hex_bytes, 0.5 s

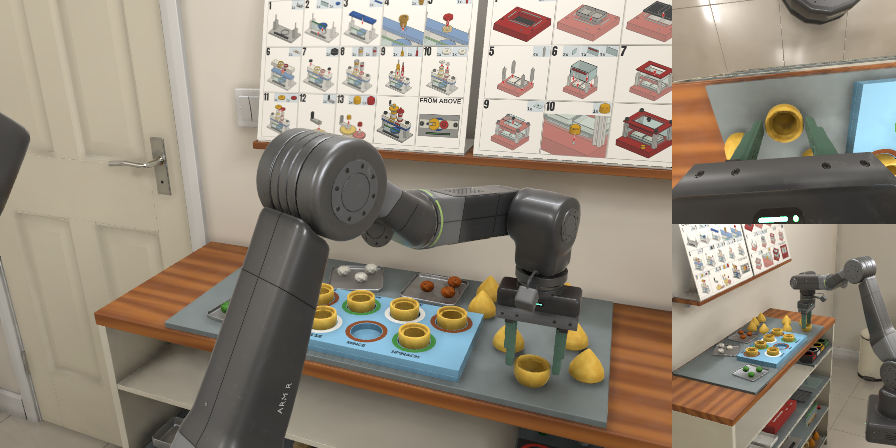R 275 515 764, 0 100 0, -91 0 42, 55. Base. Camera 1385, -1 35 94, 100 4 0

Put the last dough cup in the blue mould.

7FD8018447FB8078008DB800800800
